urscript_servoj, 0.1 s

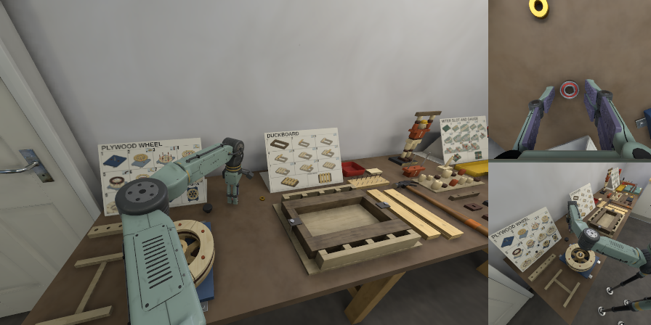R joints -28 103 95 76 -104 -89 -109, 823 -101 29, -1 0 -100, -89 46 1, 52. Torso joints 580. Base. Camera 245 -19 535, 85 -19 -49, -21 -98 0
servoj([-0.4971, 1.7985, 1.6583, 1.3216, -1.8174, -1.5487, -1.9085])
rq_move(144)
set_torso([0.580])
set_base([0.000, 0.000, 0.0000])

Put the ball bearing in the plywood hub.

servoj([-0.4993, 1.7908, 1.6604, 1.3272, -1.8096, -1.5416, -1.9118])
